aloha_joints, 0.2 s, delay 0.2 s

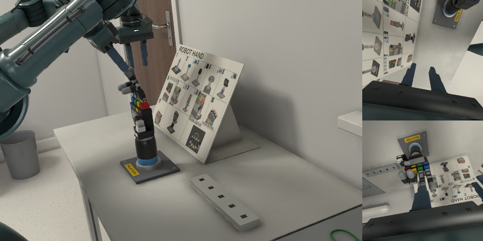R joints 125 23 -99 115 -89 86 -80, 430 -54 305, 50 -8 -86, 17 99 1, 0. L joints 110 20 -105 63 -70 91 -59, 573 136 254, 1 0 -100, -99 17 -1, 34. Torso joints 316. Base. Camera -57 -1090 567, 50 79 -36, 82 -56 -10
[1.919, 0.348, -1.841, 1.094, -1.218, 1.591, -1.033, 0.31, 2.181, 0.409, -1.735, 2.005, -1.550, 1.498, -1.403, 0.00, 0.316, 0.000, 0.000, 0.000]

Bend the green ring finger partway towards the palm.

[1.919, 0.347, -1.840, 1.093, -1.218, 1.592, -1.033, 0.31, 2.156, 0.382, -1.749, 2.136, -1.588, 1.485, -1.241, 0.00, 0.316, 0.000, 0.000, 0.000]
